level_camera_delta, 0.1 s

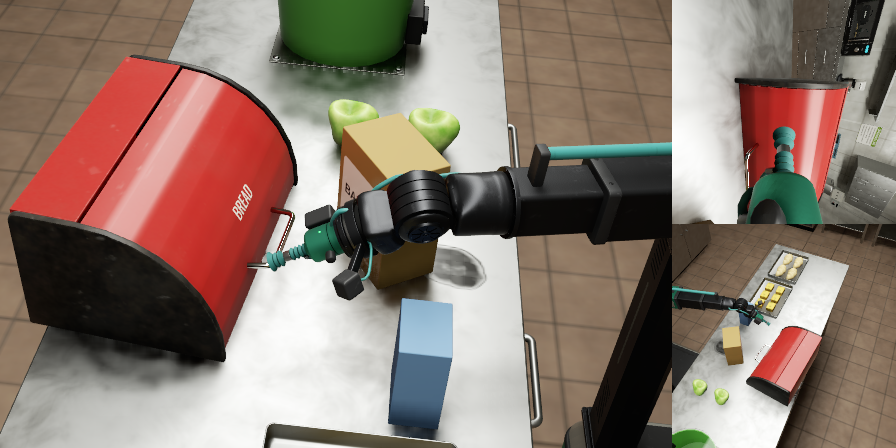R -33 772 822, -86 51 2, -51 -84 -19, 40. Camera 911, 4 65 76, 100 -6 0

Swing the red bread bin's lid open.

R502532534489513510500
